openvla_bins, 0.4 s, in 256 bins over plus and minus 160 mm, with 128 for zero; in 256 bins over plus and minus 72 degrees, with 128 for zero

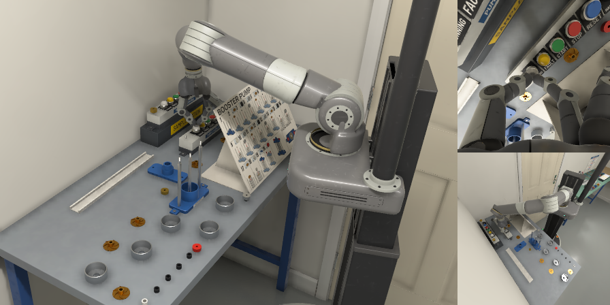R -115 -118 1953, 2 84 54, 98 -11 13, 0, tips 0 -15 176, 30 122 160, 0 8 178, -30 125 157. Base. Camera 1903, 6 -85 -53

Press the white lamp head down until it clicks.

128 138 133 128 128 128 0 128 132 126 128 126 129 128 122 125 128 126 129 128 128 128
